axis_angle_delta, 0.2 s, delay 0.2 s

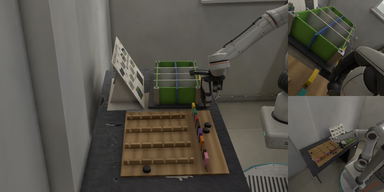R 462 42 78, 0 -1 -100, 16 -99 1, 23, tips 21 44 176, 34 87 178, 8 89 177, -14 60 80, -31 59 72. Base. Camera 462 1778 941, 16 -89 -43, -99 -16 -3

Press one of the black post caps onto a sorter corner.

position: 1.5 -1.3 4.5; rotation: -0.06 0.04 1.00 1.3; gripper: 0.8; thumb: 0.1 1.4 -0.3; index: -0.1 -0.7 -0.2; middle: 0.1 -0.7 -0.2; ring: 0.0 0.0 0.0; little: 0.1 0.0 0.0
base: 0.0 0.0 0.0
